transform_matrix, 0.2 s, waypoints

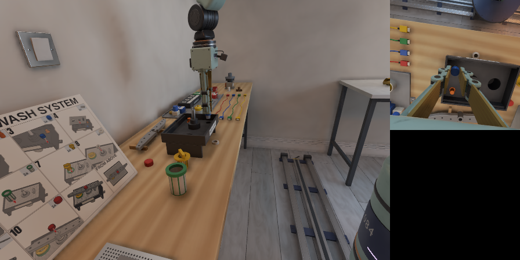R 632 -334 930, 0 0 -100, 0 100 0, 24. Base. Camera 427 439 1162, 30 -87 -39, -95 -30 -7
matrix: -1.000 0.001 -0.001 0.632 0.001 1.000 -0.002 -0.334 0.001 -0.002 -1.000 0.930; gripper: 0.024
base: 0.000 0.000 0.000

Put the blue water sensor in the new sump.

matrix: -1.000 0.003 0.002 0.631 0.003 1.000 0.000 -0.333 -0.002 0.000 -1.000 0.919; gripper: 0.021
